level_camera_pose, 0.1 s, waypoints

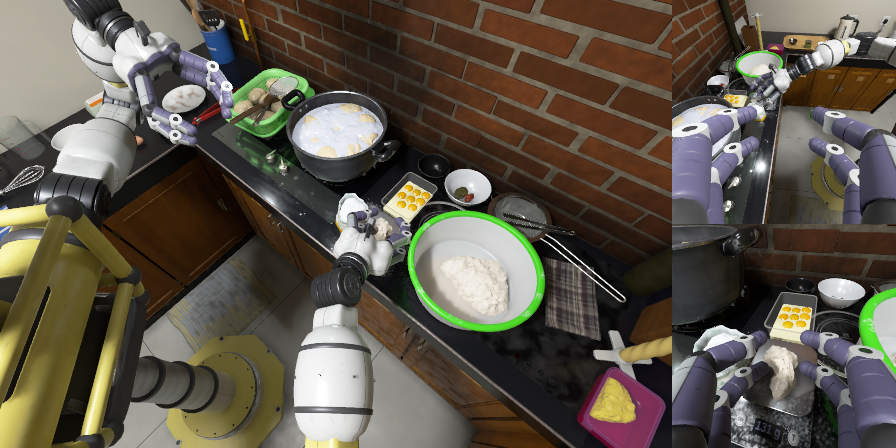R 86 826 500, 39 50 77, 89 0 -45, 54, tips 29 -40 234, 29 40 235, -29 40 234, -29 -40 235. L -348 495 622, 65 57 -50, -61 0 -79, 90, tips 30 58 234, 29 -57 234, -29 -58 234, -29 58 234. Camera 892, -6 85 53, 100 7 0
R522706375539550577589500455054t500500500i500500500m500500500r500500500 L413624405565557450439500421090t500500500i500500500m500500500r500500500

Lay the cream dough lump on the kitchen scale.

R522706375540549577589500454054 Li500499500
